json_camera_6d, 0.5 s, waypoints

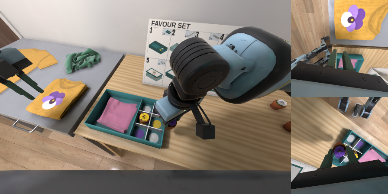R 83 75 342, 0 60 80, -87 39 -29, 40. L -357 -14 338, 15 65 75, 43 -72 54, 20. Base. Head 0 53. Camera 434, 0 -60 -80
{"right": {"position": [0.083, 0.075, 0.342], "rotation": [0.492, 0.696, -0.523, -0.871, 0.394, -0.294], "gripper": 0.040}, "left": {"position": [-0.357, -0.014, 0.338], "rotation": [-0.889, -0.239, 0.390, 0.431, -0.723, 0.540], "gripper": 0.020}, "base": [0.000, 0.000, 0.000], "head": [0.001, 0.929]}

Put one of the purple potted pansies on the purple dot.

{"right": {"position": [-0.017, 0.086, 0.348], "rotation": [0.492, 0.698, -0.519, -0.870, 0.392, -0.298], "gripper": 0.030}, "left": {"position": [-0.356, -0.014, 0.338], "rotation": [-0.889, -0.239, 0.390, 0.431, -0.724, 0.539], "gripper": 0.020}, "base": [0.000, 0.000, 0.000], "head": [0.001, 0.928]}
